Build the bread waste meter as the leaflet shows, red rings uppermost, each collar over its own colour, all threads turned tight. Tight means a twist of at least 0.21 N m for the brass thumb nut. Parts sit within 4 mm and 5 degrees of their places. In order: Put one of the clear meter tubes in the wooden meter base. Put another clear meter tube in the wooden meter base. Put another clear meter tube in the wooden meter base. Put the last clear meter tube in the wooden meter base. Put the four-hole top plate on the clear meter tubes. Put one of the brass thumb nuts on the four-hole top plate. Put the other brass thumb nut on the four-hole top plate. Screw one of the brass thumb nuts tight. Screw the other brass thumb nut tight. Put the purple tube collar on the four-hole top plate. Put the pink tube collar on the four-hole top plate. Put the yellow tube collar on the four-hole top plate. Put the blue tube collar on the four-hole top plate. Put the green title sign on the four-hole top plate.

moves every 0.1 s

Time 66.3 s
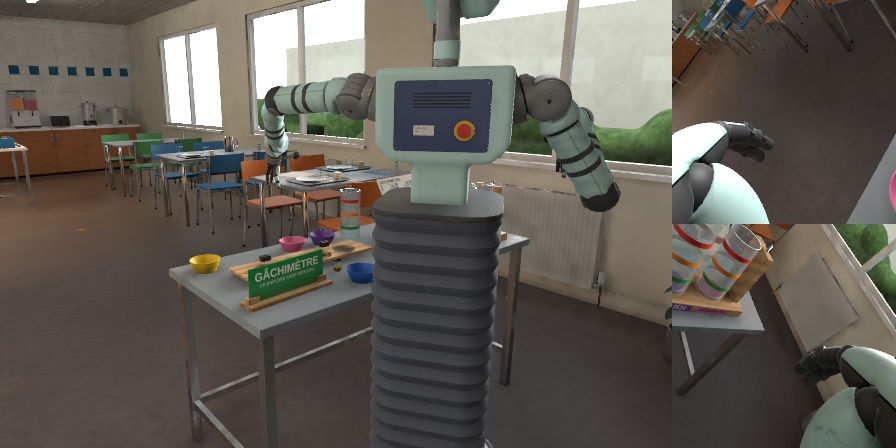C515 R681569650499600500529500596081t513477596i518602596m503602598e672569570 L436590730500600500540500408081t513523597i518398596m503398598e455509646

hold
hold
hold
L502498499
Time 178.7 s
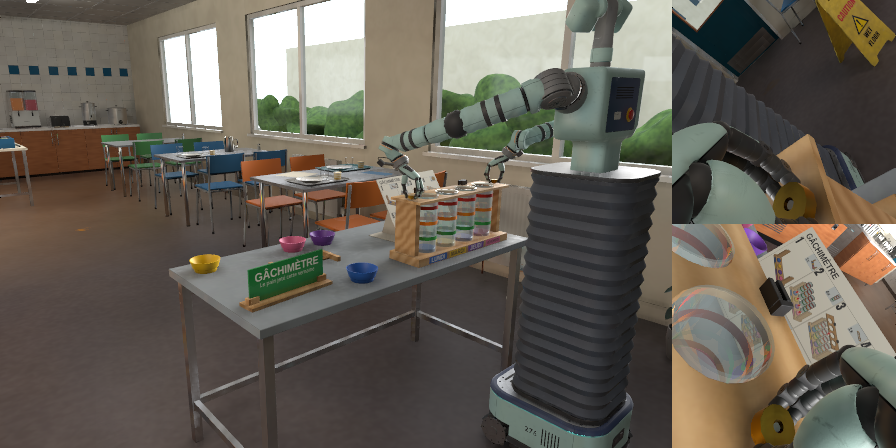C515 R669596788501600499405502531022t512522604i518558605m503556605e761532796 L567596703501600500416501554022t514478605i518443605m503443605e600529673

R501498499502551501500t504516496i499487497m500495498 L503498500500551500500t498489497i500506498
R501499498502551500500 L503498500500551500500t498490498
R501499499501551499500t503513497i499490498m500497499 L503498500500551500500t498489497
R501498499501551499500t502510498i500492498m500498500 L503498499500551500500t498487496i499508498
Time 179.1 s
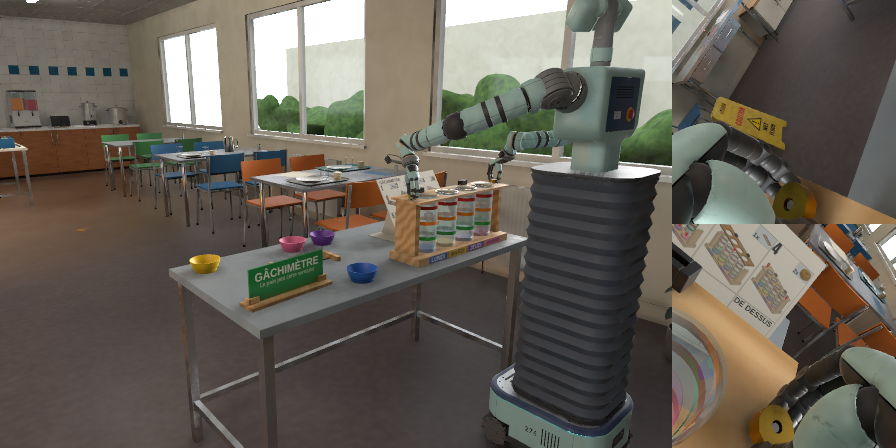C515 R669596789500600499455501589021t513522605i517557606m503555604e751548786 L567596703500600500478500598023t514478605i518443605m504443605e599531665

R501498499502551499500t502508498i500494498m500499500 L503498499500551500500t498486496m500504499
R501498498502540499500t502507499i500495499m501500500 L503497499500541500500t498485496i499509498
R502499498501519499500t502506499i500497499m500501500 L503497499500521500500t498484495i499510497m500505498
R502499499501505499500t502505499
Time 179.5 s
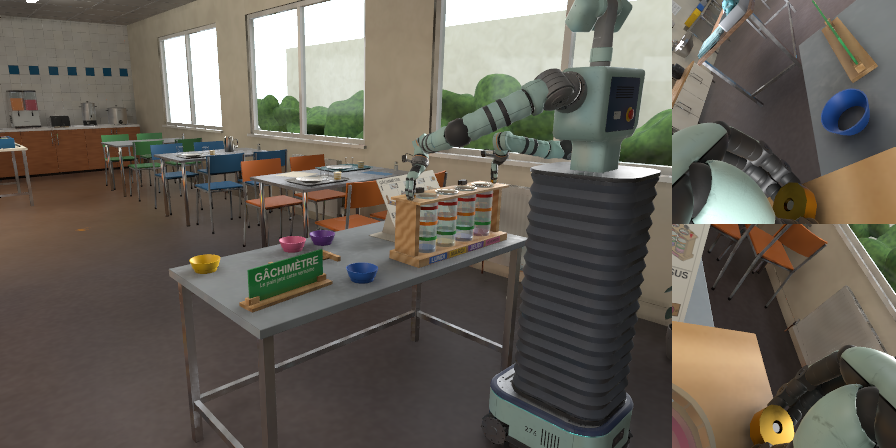C515 R669596788499600499519501598023t513521605i518557606m503556605e740560771 L568596703500600500543500590022t514478604i518443605m503444605e599535656

Rt502503499 Lt498485496i499509498
Li500508498m501504499
Rt502505499m500499500 L502498499
L502498499
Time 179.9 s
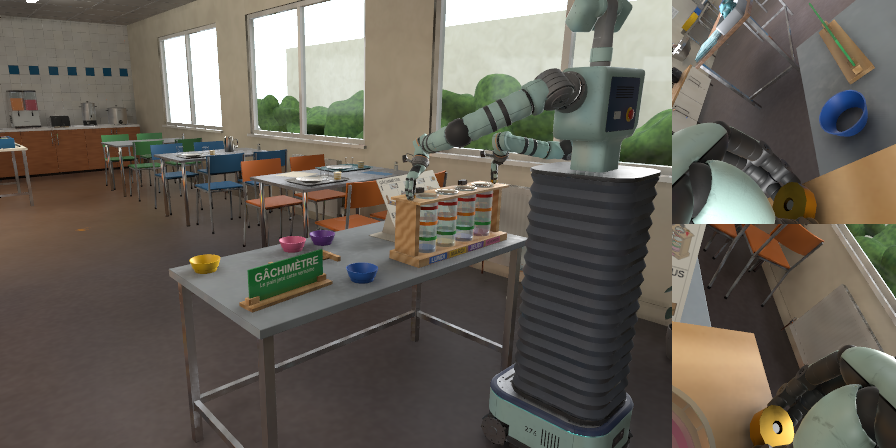C515 R669596788500600500520500598023t512521605i518557605m503556605e739561770 L568596703500600500544500590022t513478604i518443605m504443605e599535655

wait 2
Rt501503500i500497500 Lt499490498i499505499m500503499
Rt500501500i500499500 Lt500498500i500501500m500501500
Rt500499500i500501500m500501500 Lt500501500i500499500m500499500
Rt500498500i500501500m500502500 Lt500501500i500499500m500498500
Rt500498500i500502500m500503500 Lt500501500i500498500m500498500
Rt500497500i500503500m500503500 Lt499502500i500497500m500497500
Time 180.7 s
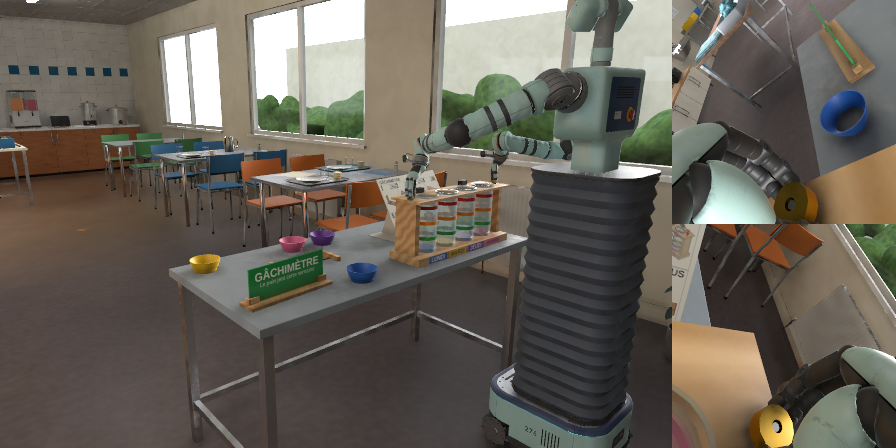C515 R669596788500600500519500598028t512519605i518560606m503558605e739561770 L568596703500600500544500590027t514481605i518441605m504441605e599535655

Rt500495500i500505500m500506500 Lt499506500i500494500m500495500
Rt500496500 Lt499506499i500496500
Lt499503500i499498500
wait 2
Rt501500500
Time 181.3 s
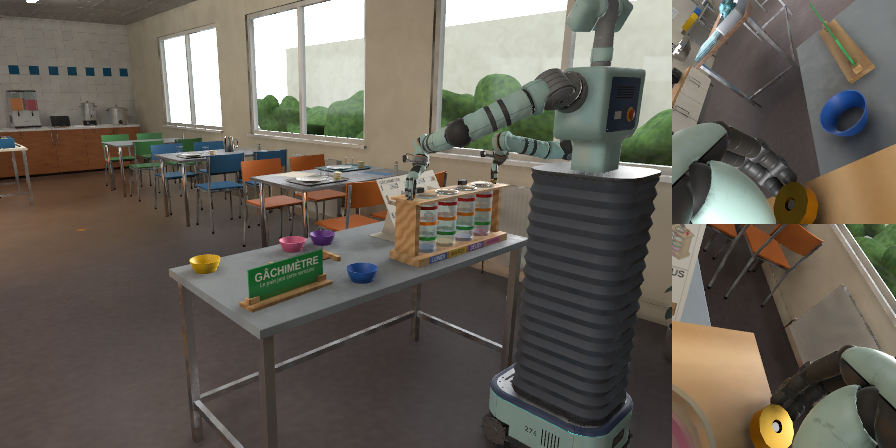C515 R669596788500600500519500598037t512515605i518564606m503564605e739561770 L568596703500600500544500590036t513485605i518437605m504437605e599535655

hold
hold
R501498499500494500500 L501498500500494500500
R501498500500475500500 L501498500500475500500
R501499501500457500500 L502498500500457500500
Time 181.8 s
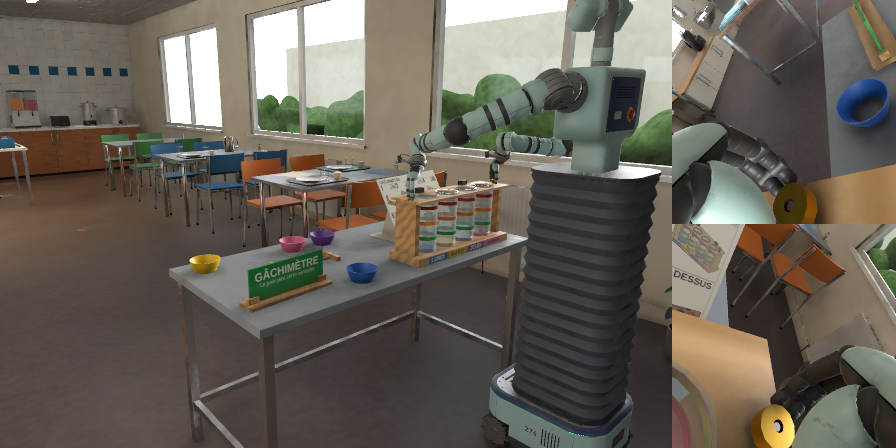C515 R669596788501600501494499600037t513515605i518564606m503564605e743557776 L568596703500600500519500598036t513485605i518437605m504437605e599534659

R502499501499450500500 L502497501500450500500
R503498501499449501500e535460534 L502497500499450500500
R502498500499449501500 L501497499499450500500
R502497499499448500500 L501497499500450501500
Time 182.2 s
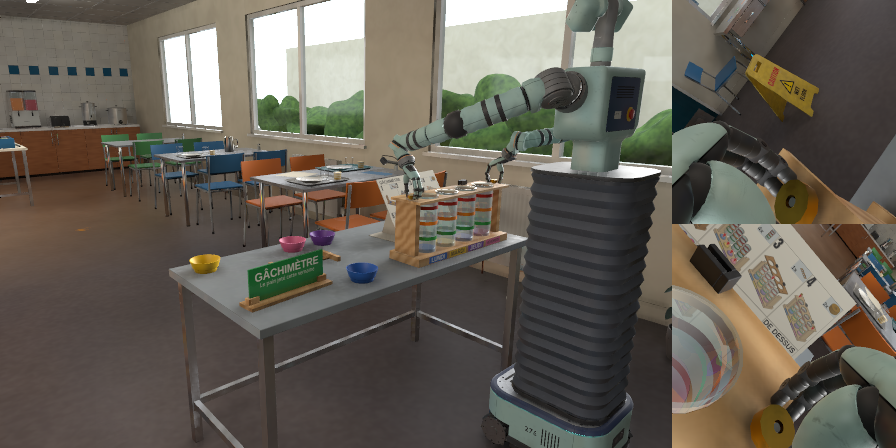C515 R669596789501600501425500566037t513515605i518564606m503564605e756541791 L568596704500600499444501583036t513485605i518437605m504437605e600529671

R501497498499448500500 L501498498501450501500
R501498498498451501500 L501498498500452500500
R501498499498456501500 L500498498500457500500
R500497500499460501500e483456515 L501498499500462500500
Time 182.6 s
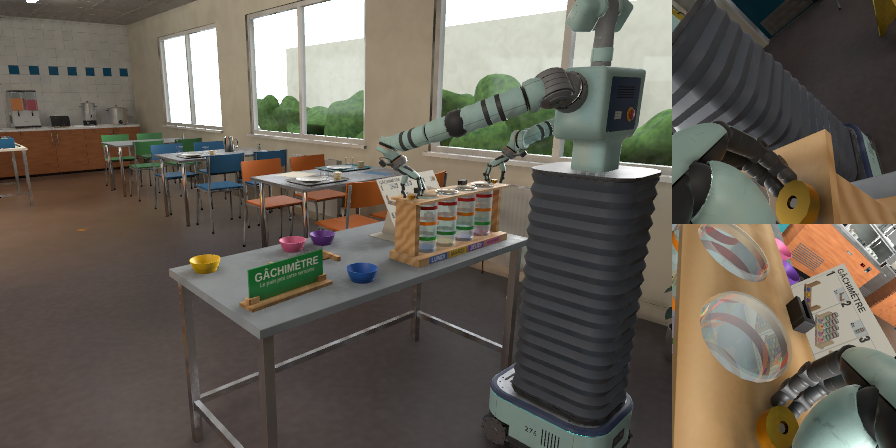C515 R670597787501600501400501500037t513515605i518564606m503564605e760526798 L568596704500600499403500526036t513485605i518437605m504437605e600528673

R500497501499463501500 L501498498501464500500
R500497503500465500500e488493502 L501499498501465500500
R500497501500466500500 L501499498501465500500
R501497499499461500500 L502498498501462500500
